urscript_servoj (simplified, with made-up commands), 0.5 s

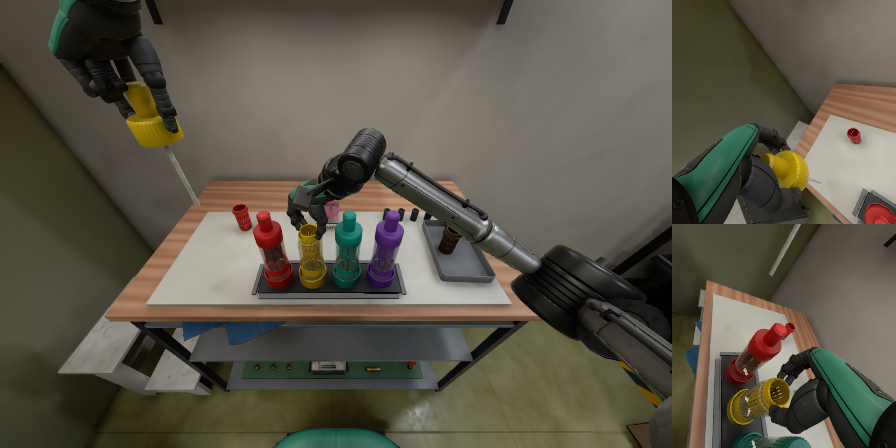R joints 64 23 -57 105 55 -78 17, 470 57 193, 2 2 -100, 63 78 3, 35, tips 15 21 124, 24 71 125, 6 71 125, -10 43 56, -22 42 51. L joints 154 43 -124 101 96 -105 103, 463 265 418, 0 -1 -100, -46 -89 1, 50, tips 15 -13 125, 24 -76 125, 6 -79 126, -11 -43 56, -22 -42 51. Torso joints 299. Base. Head 0 38. Camera 117 0 522, 75 0 -67, 0 -100 0
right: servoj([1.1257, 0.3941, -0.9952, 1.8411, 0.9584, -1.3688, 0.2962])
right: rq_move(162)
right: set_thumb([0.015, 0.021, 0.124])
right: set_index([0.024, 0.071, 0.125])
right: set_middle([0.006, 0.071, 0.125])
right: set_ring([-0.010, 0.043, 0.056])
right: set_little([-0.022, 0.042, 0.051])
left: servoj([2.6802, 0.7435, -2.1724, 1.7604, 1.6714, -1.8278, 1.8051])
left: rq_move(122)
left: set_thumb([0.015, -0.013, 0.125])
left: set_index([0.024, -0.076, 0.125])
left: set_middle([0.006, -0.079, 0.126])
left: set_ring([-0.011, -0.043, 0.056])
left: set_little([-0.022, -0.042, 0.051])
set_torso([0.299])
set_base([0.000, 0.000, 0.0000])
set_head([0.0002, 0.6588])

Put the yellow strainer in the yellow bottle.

right: servoj([1.1220, 0.3962, -0.9918, 1.8384, 0.9656, -1.3633, 0.2837])
right: rq_move(136)
right: set_thumb([0.015, 0.014, 0.124])
right: set_index([0.024, 0.078, 0.126])
right: set_middle([0.006, 0.078, 0.126])
right: set_ring([-0.011, 0.042, 0.057])
right: set_little([-0.022, 0.041, 0.052])
left: rq_move(161)
left: set_thumb([0.019, -0.058, 0.111])
left: set_index([0.021, -0.053, 0.119])
left: set_middle([0.006, -0.055, 0.118])
left: set_ring([-0.011, -0.044, 0.055])
left: set_little([-0.022, -0.041, 0.052])
set_base([0.000, 0.000, 0.0001])
